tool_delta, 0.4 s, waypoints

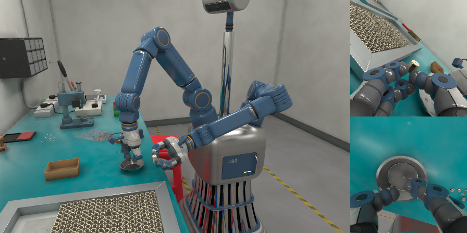R -172 440 825, 1 100 0, -57 1 82, 39, tips 0 -26 108, 16 2 111, -15 70 113. L -66 407 733, -81 19 -56, -53 -65 55, 0, tips 0 12 109, 15 -9 112, -16 0 106. Camera 486, 0 32 95, 100 1 0

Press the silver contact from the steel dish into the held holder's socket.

R501501509500500500501t500500500i500491496m500511496 L500500500t503489491i490517484m500503498
